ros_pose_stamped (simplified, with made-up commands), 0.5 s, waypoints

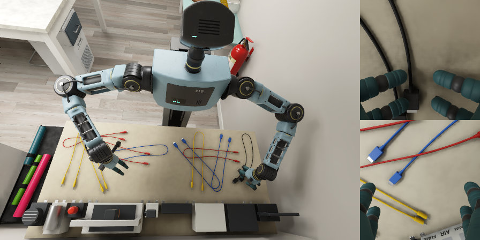R 361 -341 101, 0 0 -100, 43 90 0, 112, tips 19 -66 131, 19 66 131, -19 66 131, -19 -66 131. L 398 413 1, 0 1 -100, 79 61 0, 27, tips 19 21 109, 19 -22 109, -19 -21 107, -19 21 109. Base. Camera 541 -111 984, -46 11 -88, -1 99 13
right_pose: {position: {x: 0.3609, y: -0.3408, z: 0.1006}, orientation: {x: 0.220, y: 0.976, z: 0.000, w: 0.002}}
right_gripper: {position: 0.1117}
right_thumb: {thumb_x: 0.0186, thumb_y: -0.0660, thumb_z: 0.1311}
right_index: {index_x: 0.0186, index_y: 0.0658, index_z: 0.1312}
right_middle: {middle_x: -0.0186, middle_y: 0.0658, middle_z: 0.1312}
right_ring: {ring_x: -0.0186, ring_y: -0.0659, ring_z: 0.1311}
left_pose: {position: {x: 0.3981, y: 0.4134, z: 0.0008}, orientation: {x: -0.442, y: -0.897, z: -0.003, w: 0.001}}
left_gripper: {position: 0.0268}
left_thumb: {thumb_x: 0.0186, thumb_y: 0.0213, thumb_z: 0.1090}
left_index: {index_x: 0.0186, index_y: -0.0217, index_z: 0.1092}
left_middle: {middle_x: -0.0186, middle_y: -0.0207, middle_z: 0.1072}
left_ring: {ring_x: -0.0186, ring_y: 0.0214, ring_z: 0.1091}
base: {forward: 0.0000, left: 0.0000, turn_left: 0.000}

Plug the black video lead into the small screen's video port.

right_pose: {position: {x: 0.3617, y: -0.3400, z: 0.1007}, orientation: {x: 0.220, y: 0.975, z: -0.001, w: 0.003}}
right_thumb: {thumb_x: 0.0186, thumb_y: -0.0658, thumb_z: 0.1312}
right_index: {index_x: 0.0186, index_y: 0.0657, index_z: 0.1312}
right_middle: {middle_x: -0.0186, middle_y: 0.0657, middle_z: 0.1312}
right_ring: {ring_x: -0.0186, ring_y: -0.0657, ring_z: 0.1312}
left_pose: {position: {x: 0.3963, y: 0.4124, z: -0.0097}, orientation: {x: -0.442, y: -0.897, z: -0.005, w: 0.002}}
left_gripper: {position: 0.0270}
left_thumb: {thumb_x: 0.0186, thumb_y: 0.0207, thumb_z: 0.1086}
left_index: {index_x: 0.0186, index_y: -0.0213, index_z: 0.1095}
left_middle: {middle_x: -0.0186, middle_y: -0.0232, middle_z: 0.1114}
left_ring: {ring_x: -0.0186, ring_y: 0.0217, ring_z: 0.1093}
